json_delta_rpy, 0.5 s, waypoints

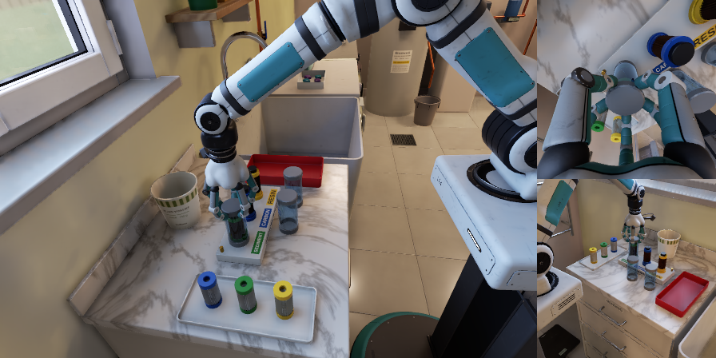R 660 -6 152, 0 0 -100, -98 18 0, 49, tips 0 -34 145, 30 -9 146, 18 25 146, -19 26 146, -34 -10 145. Base. Camera 479 557 650, 12 -80 -59, -99 -9 -8

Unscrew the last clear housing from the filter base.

{"arm": {"position": {"x": 0.7, "y": 1.2, "z": 1.6}, "rotation": {"roll": 0.5, "pitch": -0.3, "yaw": -1.8}, "grip": 0.32, "thumb": {"thumb_x": 0.0, "thumb_y": -1.0, "thumb_z": 0.0}, "index": {"index_x": 0.3, "index_y": -0.1, "index_z": 1.1}, "middle": {"middle_x": 0.3, "middle_y": 1.1, "middle_z": 0.2}, "ring": {"ring_x": -0.9, "ring_y": 0.3, "ring_z": 0.1}, "little": {"little_x": -1.3, "little_y": 0.0, "little_z": 0.3}}, "base": {"forward": -0.1, "left": 0.0, "turn_left": 0.0}}
